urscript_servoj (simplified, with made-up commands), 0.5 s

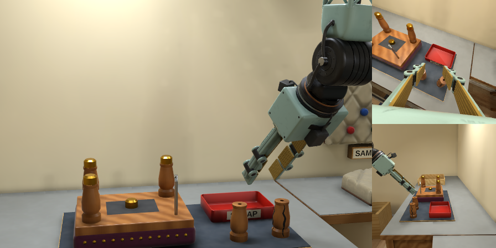R joints 20 33 144 -125 39 -4, 528 -372 973, 19 -63 -76, -95 -30 1, 64. Torso joints 149. Base. Camera 896 626 1268, -18 -97 -18, -98 18 1
servoj([0.3550, 0.5814, 2.5111, -2.1744, 0.6842, -0.0759])
rq_move(163)
set_torso([0.149])
set_base([0.000, 0.000, 0.0000])

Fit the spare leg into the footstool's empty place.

servoj([0.3622, 0.6411, 2.4978, -2.4128, 0.7221, 0.0002])
